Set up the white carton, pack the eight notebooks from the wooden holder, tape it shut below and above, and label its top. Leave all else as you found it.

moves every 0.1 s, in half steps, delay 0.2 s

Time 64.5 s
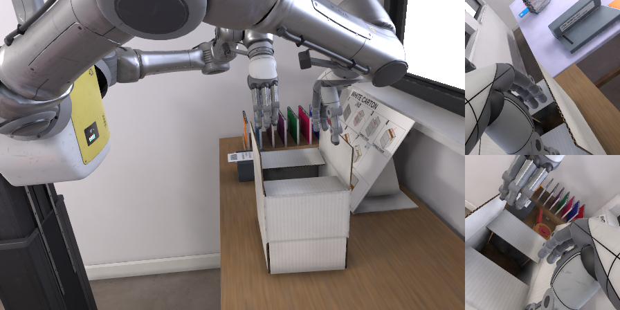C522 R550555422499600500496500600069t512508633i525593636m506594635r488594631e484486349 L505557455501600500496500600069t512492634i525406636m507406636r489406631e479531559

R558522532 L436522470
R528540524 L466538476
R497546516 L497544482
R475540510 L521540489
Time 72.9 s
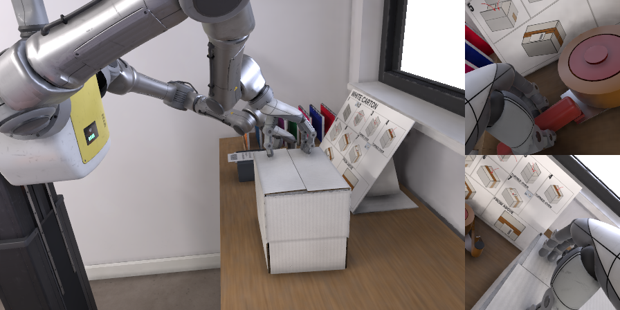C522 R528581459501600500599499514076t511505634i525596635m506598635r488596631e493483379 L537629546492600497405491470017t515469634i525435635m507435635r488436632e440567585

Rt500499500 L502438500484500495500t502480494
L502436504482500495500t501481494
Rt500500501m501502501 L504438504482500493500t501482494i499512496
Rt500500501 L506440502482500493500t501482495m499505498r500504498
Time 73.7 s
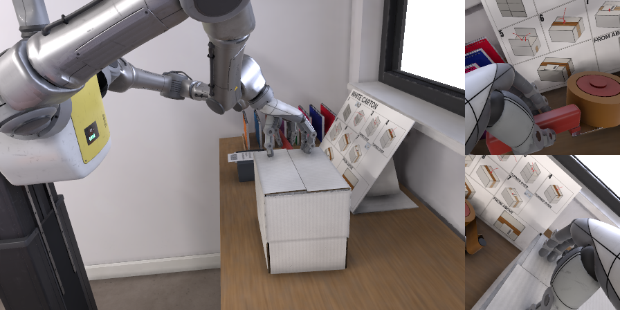C522 R528581459501600500599499514076t511505634i525596635m506597636r488596631e493483379 L539608545499597474404492472017t516468634i524433636m506435635r488438631e435557592

Rt501518500 L507452488482500493500t501482494
Rt500514500i500495500m500496500 L509456485482500495500t501482495r500502499
Rt499503500i500501500m500501500 L509456483482500495500t501482495
Rt499499500i500503500 L511458481484500493500t500482495
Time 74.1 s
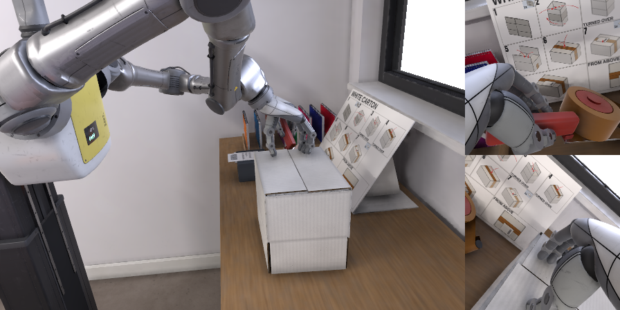C522 R528581459500600500599500514059t513515634i525589636m506592635r488596631e493482379 L541598542503592461404492473017t516467634i525433636m506435634r488437631e434554593

Rt499497500i500504500m500502500 L510462475484500493500t500482494r501501500
Rt499495500 L512466467482500493500t500482494
R498510498t499495500i500505500m500502501 L512466461482500493500t500482494
Rt499494500i500505500 L510472463486502495500t500482494
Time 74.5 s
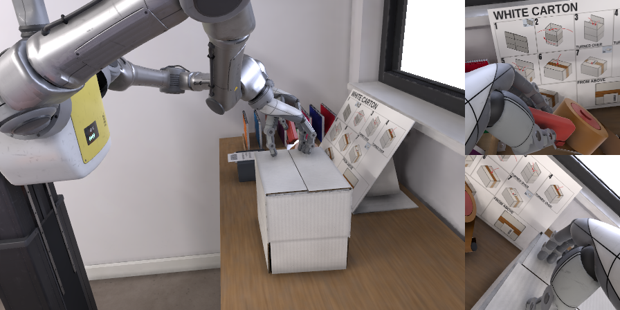C522 R528581459500600500599500514061t513515634i525589635m506594635r488596631e493483379 L544590537507587450404492474017t516467634i525433636m506435634r489438631e434554593

Ri500505500 L505482478492502497500t500482495r500501500
Rt499495500 Lt500482495
Rt499495500m500503500 Lt500482495r499501500
Lt500482494r500502500
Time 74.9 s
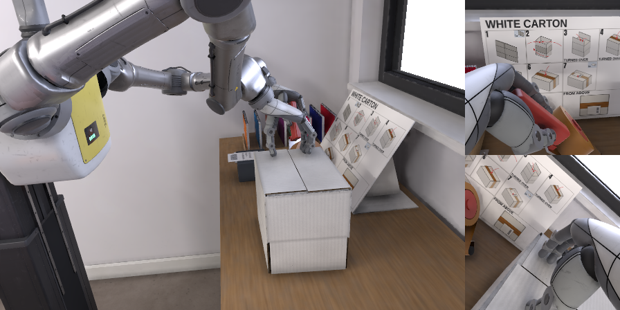C522 R529581459500600500599500514065t512512634i525594636m506592635r488596631e493483379 L545587532508583445404492475017t516467634i525433636m506435634r489439631e436555592

Rt499495500 Lt500482494
Lt500482494
Lt500482495
Lt500482495r500499500
Ri500502500 Lt500482495
L498498498t500482494
Lt500482494r500501499
Lt500480493i498515494r500502499
L500494492502500500500t502468486i497522490m500508496r500504499
L501490486504500500500t504460481i496527488m500511496r500504499
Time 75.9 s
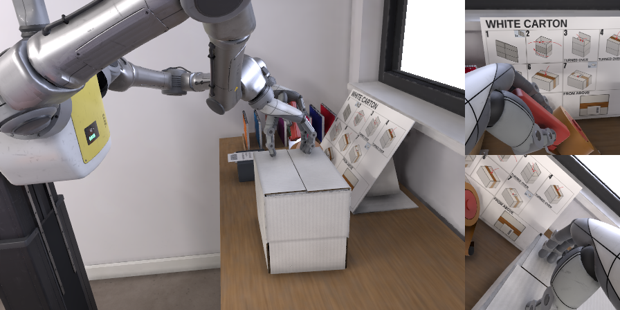C522 R529581459500600500599500514067t512511634i524594635m506594635r488596631e493483379 L545587532508583445403492475017t516467634i525433636m506435634r489440630e436555592

L505484476510500501500t503461481i495527488
L508482469514500503500t504460481i496529487m499513495r500503499
L513478455520500507500t503461481
L516474443527500508500t503462482i493527488m499514494r499500500
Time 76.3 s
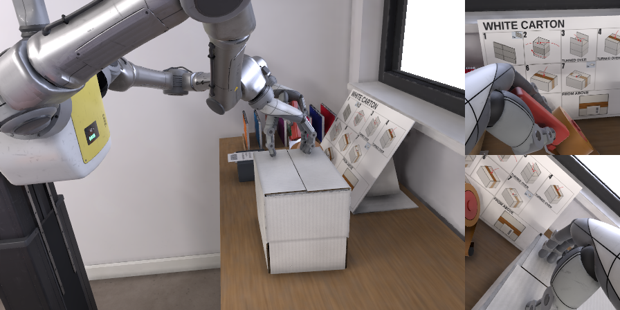C522 R529581459500600500599500514067t512511634i524594635m506594635r488596631e493483379 L546585529507586449404493474016t516465634i528434636m507434635r489444629e440554590

L518474435531500510500t503463483i496527488m500513495r500498501
L520474431533500510500t503465484i496526488m500512495
L522472429533500510500t502466485i498526489m500511495
L522470429533500510500t502466485
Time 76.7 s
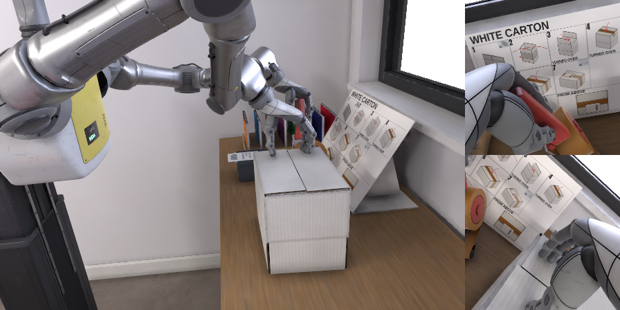C522 R529581459500600500599500514067t512511634i524594635m506594635r488596631e493483379 L549582518501594467404491473016t516466634i520433636m506435635r489444630e457550580

L518464433531500508500t502465484i503526489e581460425
L514454443526502506500t502464484m500511495e566452436
L504444462516520499500t502464484
L493440476503542490500t501464484
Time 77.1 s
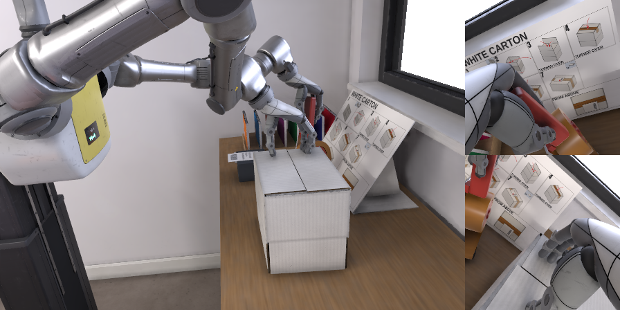C522 R529581459500600500599500514067t512511634i524594635m506594635r488596631e493483380 L553576505494599489405491470016t516466634i518434635m506435634r489444630e473542566

L485438487495556484500t501464484
L485438491493560482500t501465484
L485436489493560482500t500465484
L485436487495560484500t500465484i503527488
